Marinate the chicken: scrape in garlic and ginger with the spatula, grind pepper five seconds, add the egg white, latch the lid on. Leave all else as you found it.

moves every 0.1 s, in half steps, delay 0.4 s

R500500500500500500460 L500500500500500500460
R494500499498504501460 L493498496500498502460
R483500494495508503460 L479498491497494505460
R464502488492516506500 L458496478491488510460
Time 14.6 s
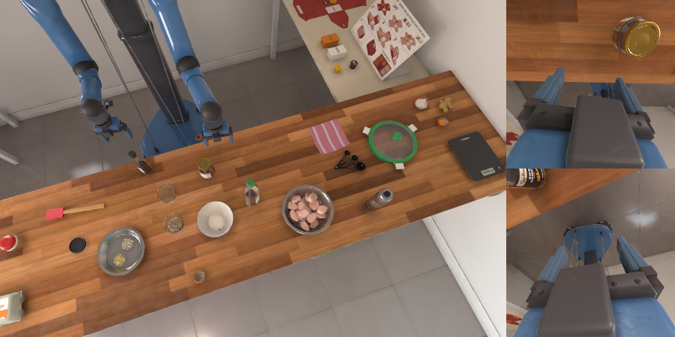C568 R344778404500600500401500486094e310743472 L458770393500600500401500486094e427732464

R441502480488528509460 L432492464488482516460
R418496471483538512468 L410488455485478519470
R402488461478544515500 L395486447482474523500
R393478455476546517500 L390482444482470527500
R392470452478548517500 L390478444482470527500
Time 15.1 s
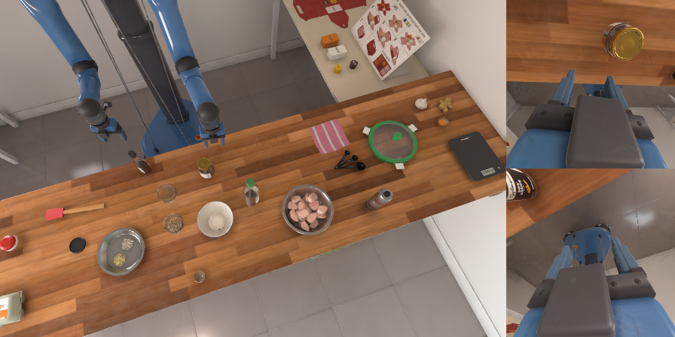C568 R338779402496600496400496496068e309743474 L451770389494600495402493479050e426732463

R394460451478548517500 L390476444480472526500
R397454449478546517500 L392474444480472526500
R399448448478544517500 L391470446482472527500
R402442446478544517500 L391466448482472525500
R406438445478546517500 L392466450482474523500
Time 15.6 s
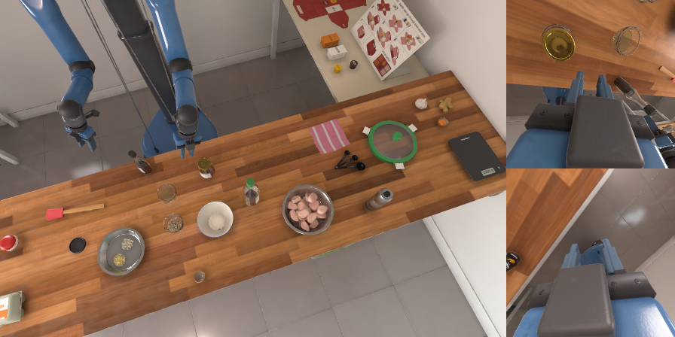C568 R311773390477595481409486540044e306743475 L422765374476594476415468458027e419733463

R410436444478546517500 L392464452482476523500
R418432444477548519500 L391462454482476523500
R427430444477548519500 L393460457485476521500
R444438450478544517500 L394460459485478519500
R462448458480540514500 L392462463486482517500
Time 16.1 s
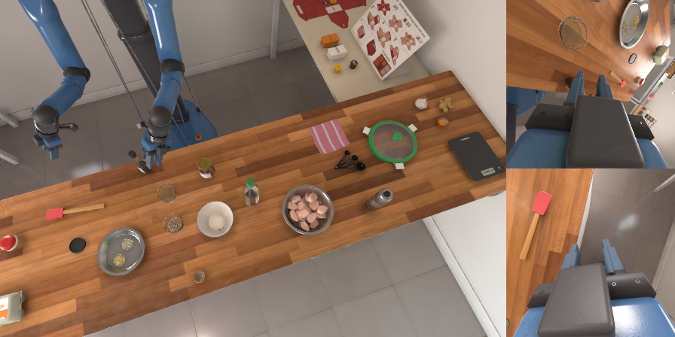C568 R283758375453585477438486577044e304741463 L392756360465581453438443446027e410734463

R478462470485530511500 L390464468488484516500
R490476483490518508500 L390464470489484514500
R496486493495510505500 L395470476491488510500
R499494498 L405476484494492507500
L427482489495494503500
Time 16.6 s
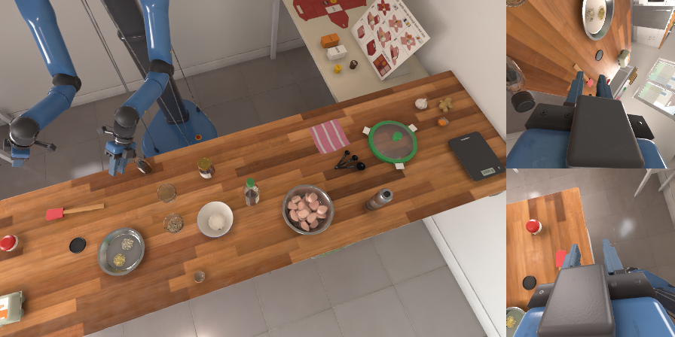C568 R267742362433573486477497597044e303732445 L362746348463567436462426444027e400732461

L454490494
L478496497498500501500
hold
L500500500
hold
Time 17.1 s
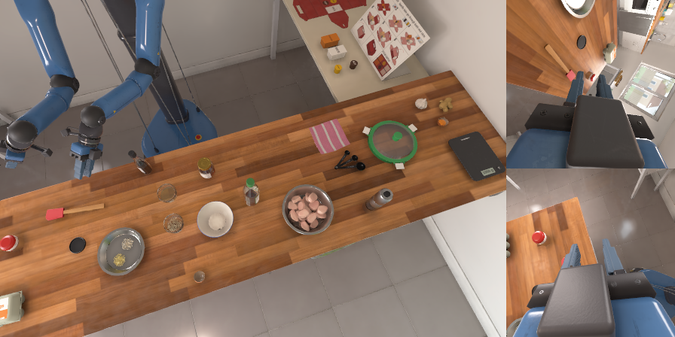C568 R266740360430571488483500599044e304730441 L337740343465561429472421446027e387727456

hold
B502501500
B506505500
B511510500
B516515500
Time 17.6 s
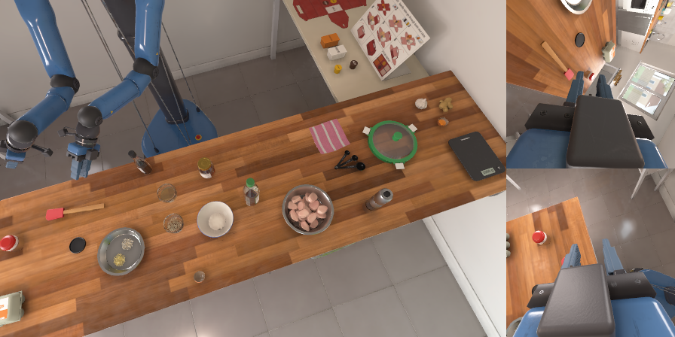C568 R266740360430571488483500599044e304730441 L335740343464560429473420446027e386726455

L509502496 B520519500
B524522500
B527525500
B529526500
B530527499
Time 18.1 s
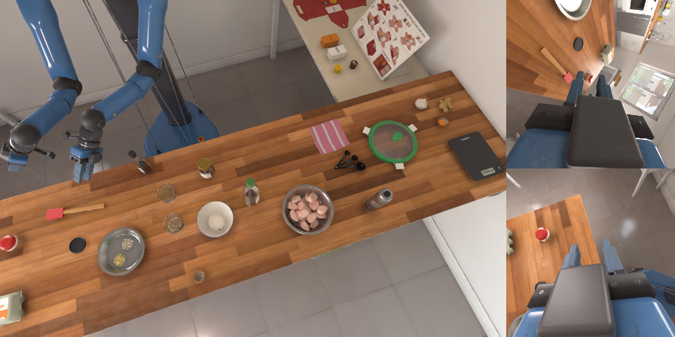C568 R271740356430571488483500599044e308730437 L340739338464560428472420447027e390726451

B530527500
B528526500
B526523500
B523521500
B519517500
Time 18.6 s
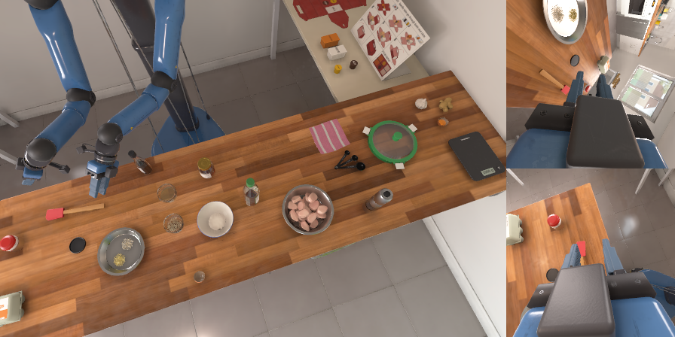C568 R288740342430571488483500599044e324730424 L357740324464560429473420447027e406726438

B514513500
B509508500
hold
hold
hold
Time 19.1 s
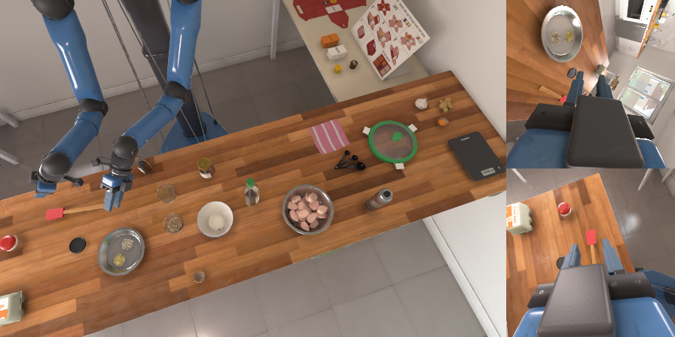C568 R303740330430570488483499599044e338730412 L371740313464560429473420446027e421726427

hold
hold
hold
hold
R500506500 L500506500
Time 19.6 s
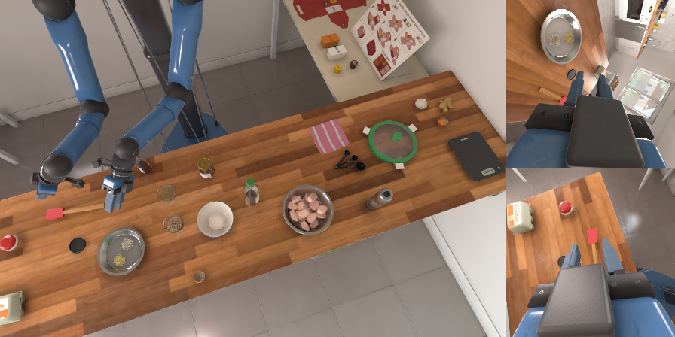C568 R303740330430571488483500599044e341730410 L372740312464560429472420447027e423726425

R498516502e500516500 L498516502e500516500
R497528503e500532498 L497528503e500532500
R500538502e500540500 L500538502e500540500
R500548498e500542502 L500546498e502540502
R502548498e500542502 L502548498e502542500
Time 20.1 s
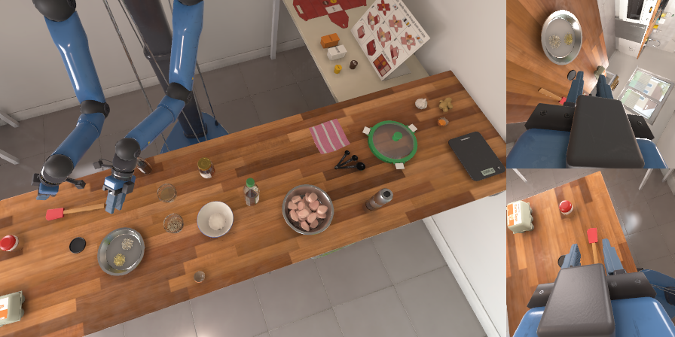C568 R304741329430570488483500599044e341730410 L372741312464560429473420446027e423726425

R502544500e500542502 L502544500e500542500
R500540502e500540500 L500540502e500540500
R500536502e500538500 L500536502e500538500
R500536502e500538500 L500536502e500538500
R500538500e500538500 L500538500e500538500
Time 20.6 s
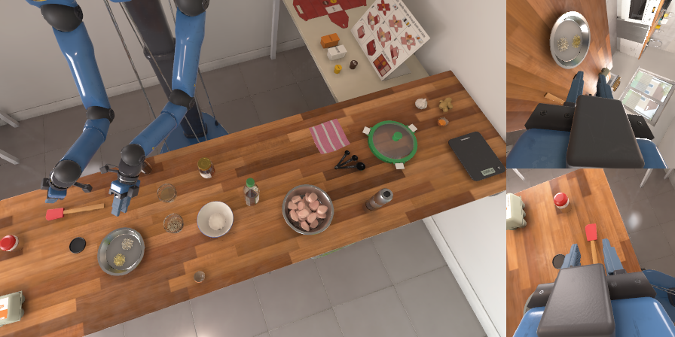C568 R303753329430571488483500599044e341740411 L372753312464560429473420446027e423737425

R500536500e500538500 L500536500e500538500
R500536500e500538498 L500534500e500538498
R500538500e500540500 L500536500e500540500
R500538500e500540500 L500538500e500540500
R500538500e500540500 L500538500e500540500
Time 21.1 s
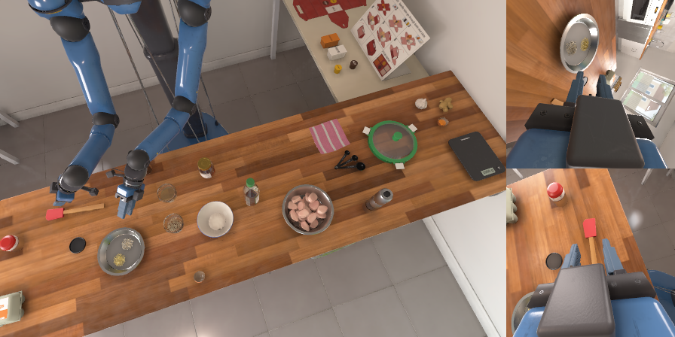C568 R303764330430571488483500599044e341751411 L372764312464560429473420446027e423748425

R500540500e500540500 L500540500e500540500
R502534500e500540498 L500536500e500540500
R502524502e501536496 L500524500e498536498
R500510502e500520498 L500510502e498520498
hold
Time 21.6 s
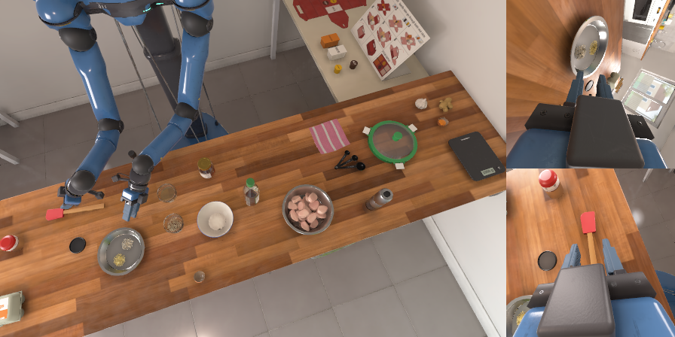C568 R303775330430571488483500599044e341762410 L372775312464560429473420447027e423759425

hold
hold
L502500500
hold
R498510498 L499506496
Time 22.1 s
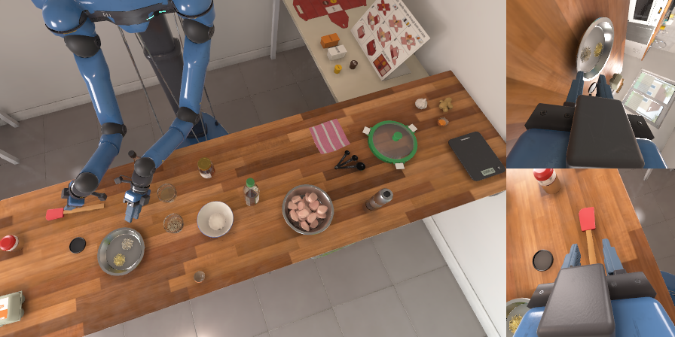C568 R303779330430571488483500599044e341769410 L372779312464560429473420447027e423766425

R497520497 L497514493
R493536496 L495526487
R489554495 L490538479
R487564493 L488544473
R487564493 L487544468
R489552495 L487542468
